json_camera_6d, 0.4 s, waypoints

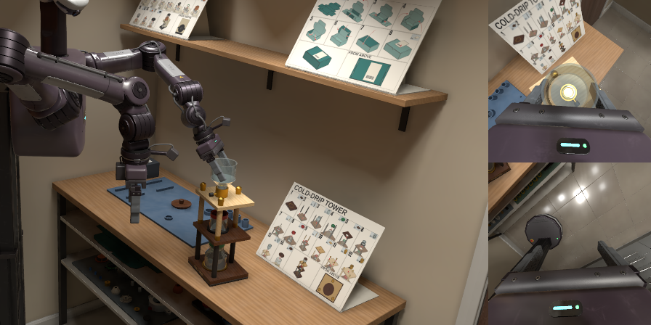R -269 110 1364, -10 94 33, 22 35 -91, 110. L -60 33 1800, 48 86 17, -22 31 -93, 81. Base. Camera 997, 10 -94 -33
{"right": {"position": [-0.269, 0.110, 1.364], "rotation": [0.970, 0.019, 0.241, 0.220, 0.348, -0.911], "gripper": 0.110}, "left": {"position": [-0.060, 0.033, 1.800], "rotation": [0.849, -0.409, -0.335, -0.218, 0.308, -0.926], "gripper": 0.081}, "base": [0.000, 0.000, 0.000]}

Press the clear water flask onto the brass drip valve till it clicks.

{"right": {"position": [-0.269, 0.110, 1.364], "rotation": [0.970, 0.019, 0.242, 0.220, 0.347, -0.912], "gripper": 0.110}, "left": {"position": [-0.061, 0.045, 1.805], "rotation": [0.849, -0.407, -0.336, -0.218, 0.309, -0.926], "gripper": 0.071}, "base": [0.000, 0.000, 0.000]}
